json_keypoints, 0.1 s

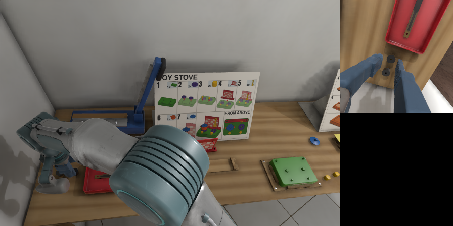R 607 203 59, 0 0 -100, -86 52 0, 34. Base. Camera 219 172 752, 43 -46 -78, -65 -76 9
{"arm": {"points": [606.6, 202.8, 179.5, 630.0, 188.9, 59.5, 583.5, 217.0, 59.5]}, "base": [0.0, 0.0, 0.000]}

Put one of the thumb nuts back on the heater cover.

{"arm": {"points": [606.8, 202.1, 167.5, 630.0, 188.1, 47.5, 584.4, 217.4, 47.5]}, "base": [0.0, 0.1, 0.000]}
